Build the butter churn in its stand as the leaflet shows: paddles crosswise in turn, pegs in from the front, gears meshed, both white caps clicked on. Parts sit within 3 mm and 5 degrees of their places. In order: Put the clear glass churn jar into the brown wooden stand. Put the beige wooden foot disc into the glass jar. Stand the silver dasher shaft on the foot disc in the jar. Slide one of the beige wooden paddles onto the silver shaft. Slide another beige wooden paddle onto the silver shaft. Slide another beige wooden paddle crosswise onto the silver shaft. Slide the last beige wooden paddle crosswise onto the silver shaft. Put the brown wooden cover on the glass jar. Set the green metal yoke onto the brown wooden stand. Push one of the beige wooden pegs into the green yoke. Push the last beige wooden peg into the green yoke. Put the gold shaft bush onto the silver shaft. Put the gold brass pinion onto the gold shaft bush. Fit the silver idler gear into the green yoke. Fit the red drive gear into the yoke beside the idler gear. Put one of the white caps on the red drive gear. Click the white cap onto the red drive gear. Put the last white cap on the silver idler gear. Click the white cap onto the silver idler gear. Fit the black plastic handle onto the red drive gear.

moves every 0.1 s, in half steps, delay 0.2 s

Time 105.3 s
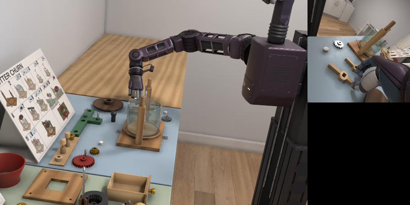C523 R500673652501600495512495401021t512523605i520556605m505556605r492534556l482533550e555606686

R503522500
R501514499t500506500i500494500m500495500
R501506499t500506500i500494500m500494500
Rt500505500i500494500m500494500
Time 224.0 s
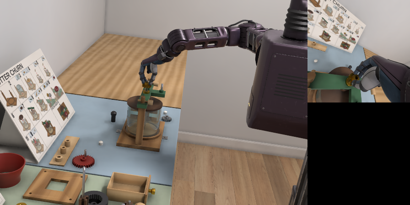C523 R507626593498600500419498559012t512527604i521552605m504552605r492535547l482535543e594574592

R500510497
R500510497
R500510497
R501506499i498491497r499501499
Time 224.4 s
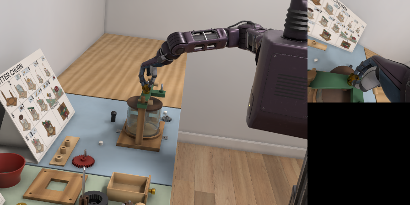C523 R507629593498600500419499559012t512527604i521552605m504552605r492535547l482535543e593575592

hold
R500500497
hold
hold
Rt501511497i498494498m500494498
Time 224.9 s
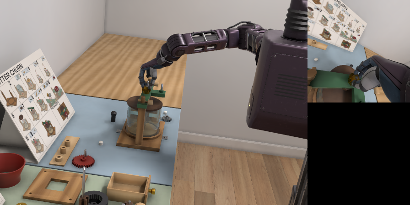C523 R507630593498600500419498559013t512526605i520552605m504552605r491536547l482535543e593575592

Rt500504499i499498499m500498499
Rt500499500i500501500m500501500
Rt500497500i501503500m500503500
Rt500495500i501505500m500505500
Rt500492500i500508500m500509500r500499503l500500502
Rt501494500m501510500l500499503
Ri499503500r500498506l501498505
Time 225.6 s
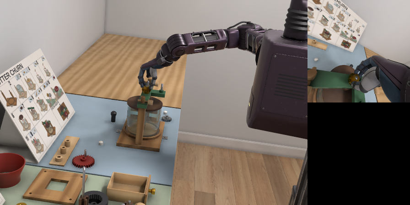C523 R507630593498600500419498559023t512521605i521557605m504557605r491536547l482535543e593575592

Rm501501500r500500504l500499503
Rm500498500r500500503l500500503
R501496499r500500502l500500501
R501488499t500501500l500500501
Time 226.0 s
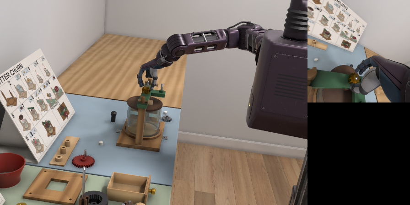C523 R507630593498600500419499559031t513517605i520561605m505562605r491535553l482533548e593575592

R504478501r500500502l500500501
R513462513500502500500
R521450527500504500500r500500501l501500501
R531450548500506500500
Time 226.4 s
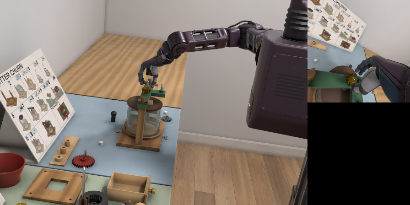C523 R508626594498600500420498560030t513518605i520561605m505561605r491534555l481533549e595574592

R537464567500508500500
R540490578500512500500
R537518581500514497500
R534548578500514497500
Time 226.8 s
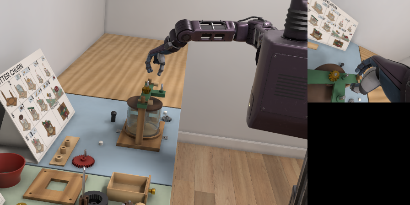C523 R516619607498600500423498564030t513518605i520561605m505561605r491534555l482533550e602570592

R532566575501512499500
R530576571501512499500
R530580563501512499500
R528586546501510499500
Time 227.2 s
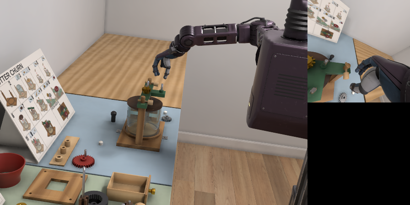C523 R523631624500600499430500571030t513518605i520561605m505561605r491534555l482533550e604571592

R528594531
R527602516501504501500
R527602505
R523596497500502500500e475532497
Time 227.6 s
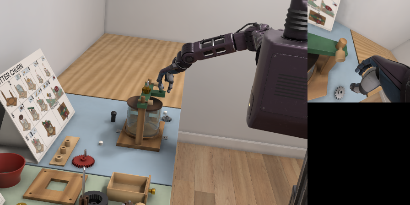C523 R528651632500600500433500575030t513518605i520561605m505561605r491534555l482533550e600577592

R517580497
R510552499
R506532497
R503514497
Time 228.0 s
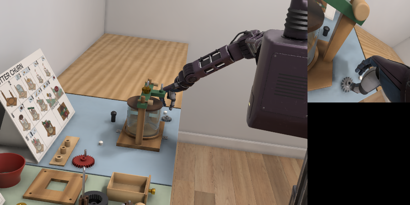C523 R532668632500600499434500575030t513518605i520561605m505561605r491534555l482533550e596583591

hold
hold
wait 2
R500508500501502499500
R500520500
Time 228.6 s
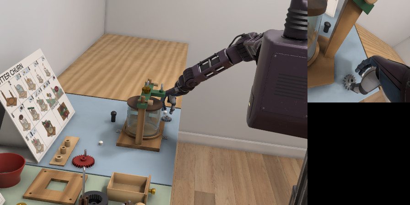C523 R533670632500600499434500575030t513518605i520561605m505561605r491534555l482533550e595584591

R500528500
R500528500t500505500i500495500m500495500
R501522499503500500500
R501514499t500505500i500495500m500495500
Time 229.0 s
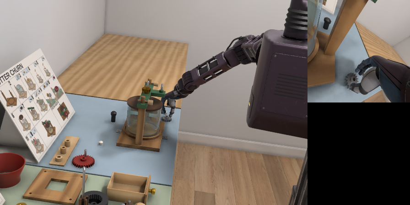C523 R533675633500600500435500576028t513519605i520560605m505560605r491534555l482533550e593587590

Rt500505500i500495500m500495500
R500502497i500495500m500495500
R500502497t500505500i500495500m500495500
Rt499500500i500494500m500495500
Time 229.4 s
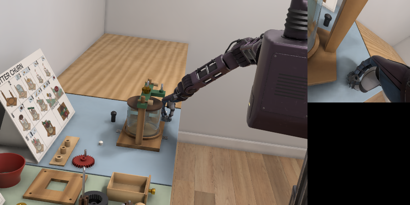C523 R533677633500600501435499576016t513524605i520553606m505553605r491534555l482533550e592589589

Rt500504499i500498500m500499500
Rt500510497i499496498m500497498r500500499
Rt501516495i499495497m500495497r500500497l500500498
R500496497t502517494i499493497m500494497
R499486496m500493497
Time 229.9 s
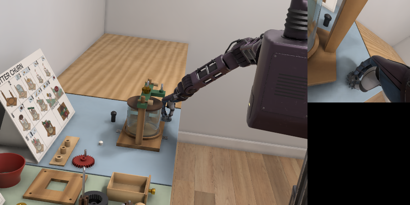C523 R533677633500600501435499576014t512525605i520551605m505552605r491534554l482533549e592589589

R494464497500498500500r500500498l501500498
R487442496500496500500i498492498r500500498
R479420496500492500500r500500498l501500498
R470410495500490500500
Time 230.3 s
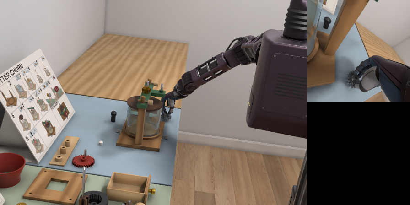C523 R531670633500600501434499575012t513527604i521552605m506552605r492534551l482533547e594585590

R466402494500488500500t501514496r500500498l500500498
R465400493499488501500
R466396491499486501500
R469398491500486500500r500501498l500501499
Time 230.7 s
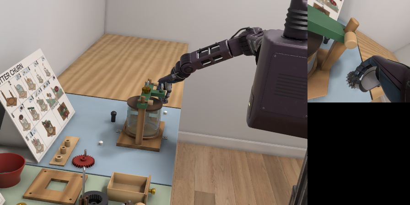C523 R525651632500600501428499569012t514526604i520552606m506552605r492534549l482533545e598577592

R470398490500484500500
R472398488499484499500
R476406479499482499500
R478420463500480500500
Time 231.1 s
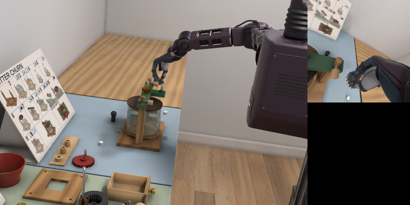C523 R519629631500600501421500561012t514526605i520552606m506551605r492535548l482534544e599573592

R482440445500476500500
R487458426500472500500
R487480415499470501500
R483498411499474501500
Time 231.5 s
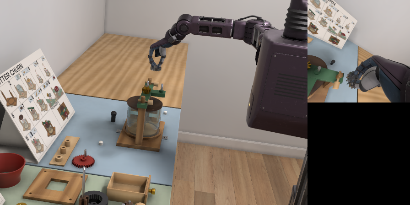C523 R515616620500600501411500546012t514526605i520552606m506551605r492535548l482534544e600570592

R477516419500482500500
R471528436499490499500e482504504
R475528457
R485520476
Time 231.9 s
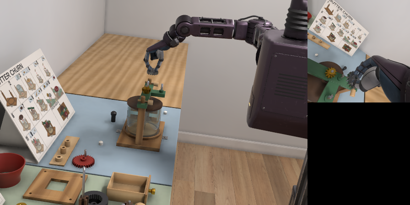C523 R510619604500600500406500534012t514526605i520552606m506551605r492535548l482534544e599571592

R496514487
R500506494
hold
hold
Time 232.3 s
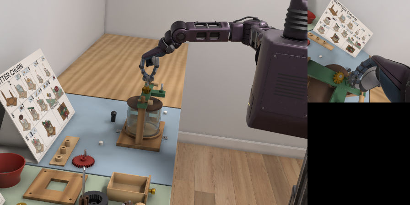C523 R508622601500600500406500533012t514526605i520552606m506551605r492535548l482534544e597571592

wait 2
R501498499500498503500
R501498501499494504500
R503498503497492503500
R503498503497492503500
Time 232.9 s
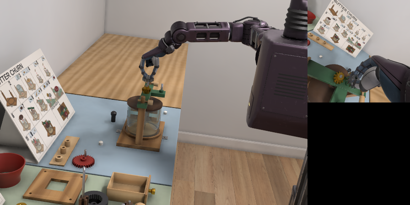C523 R508622601499600499405499532012t514526605i520552606m506551605r492535548l482534544e598571592

R501500501497494503500
R501506499
R500508497
R500510497
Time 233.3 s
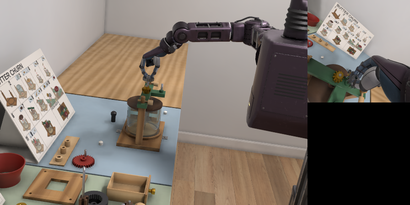C523 R508622602497600497404498528012t514526605i520552606m506551605r492535548l482534544e598571592

R500510497
R500498497t500515495i499492497r500501499l500501499
hold
hold
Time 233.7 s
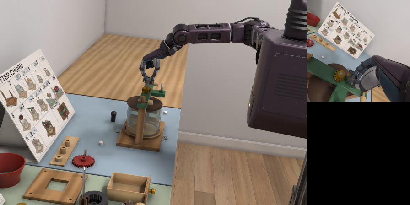C523 R508625602497600497404498528012t514526605i520551606m506551605r492535548l482534543e598572592

hold
hold
hold
R500494497
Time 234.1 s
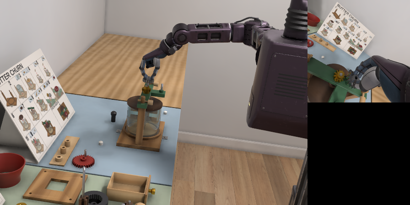C523 R508624602497600497404498528012t513526605i520551605m506551605r492536547l482535543e598571592

R500492497
R500492497
R500494497
hold
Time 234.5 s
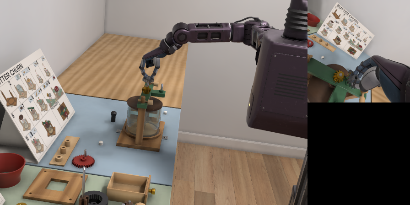C523 R508623602497600497404498528012t513526605i520551605m506551605r492536547l482535543e598571592

hold
hold
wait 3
R501498496500504497500
R501500496501504496500
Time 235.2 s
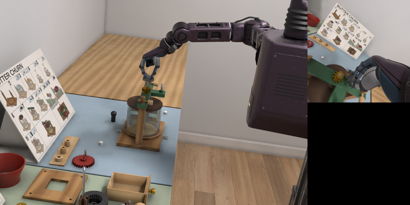C523 R508622602497600497404498528012t513526605i520551605m506551605r492536547l482535543e598571592

R500504497
R500508497
R500508497
R500508497
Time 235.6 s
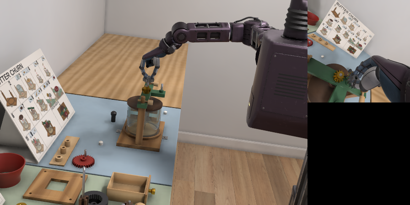C523 R508623602499600498404500529012t513526605i520551605m506551605r492536547l482535543e598571592

R500508497
R500508497
R500508497
R501508499
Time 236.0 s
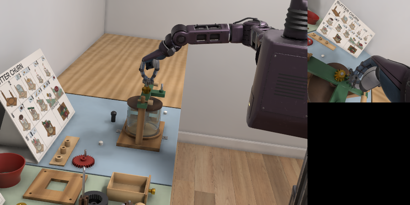C523 R508626602499600498404500529012t513526605i520551605m506551605r492536547l482535543e597572592

R503508497
R501508496
R500508497
R500510497
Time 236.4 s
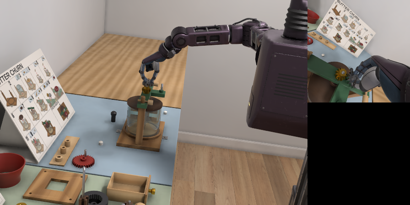C523 R508628602499600498404500529012t513526605i520551605m506551605r492536547l482535543e597572592

R500508497
R500506497t502515495
hold
hold
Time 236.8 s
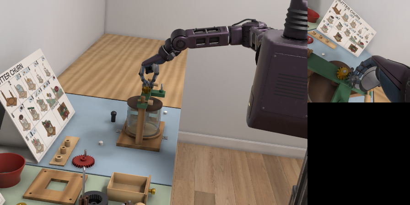C523 R508630602499600498404500529012t513526605i520551605m506551605r492536547l482535543e597573592

Rt501511497i499494498m499495498
Rt500504499i499498499m500498499
Rt500499500i500501500m500501500
Rt500497500i500503500m501503500
Rt500495500i500505500m500505500
Rt500492500i500509500m500509500r500500503l500499503
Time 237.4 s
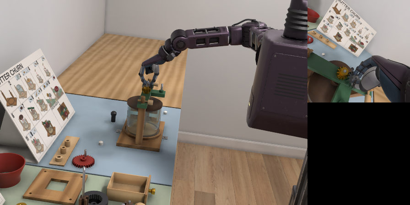C523 R508630602499600498404500529015t513525605i520552605m505552605r492536547l482535543e597573592

Rt499491500m500507500r500499503
Ri500504500m500504500r500498506l501498505
Rt500499500r500500503l500499502
Rr500500503
